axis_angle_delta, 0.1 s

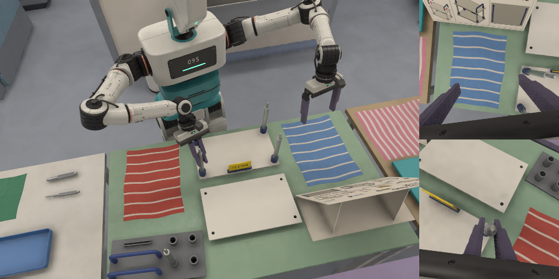R 431 -108 133, 45 4 -89, 11 -99 1, 19. L 506 372 258, 17 1 -99, 2 -100 0, 128. Base. Camera 1022 -284 1142, -55 20 -81, 41 91 -5

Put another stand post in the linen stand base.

right position: 0.0 0.0 -0.1; gripper: 4.0
left position: 0.0 0.0 0.0
base: 0.0 0.0 0.0
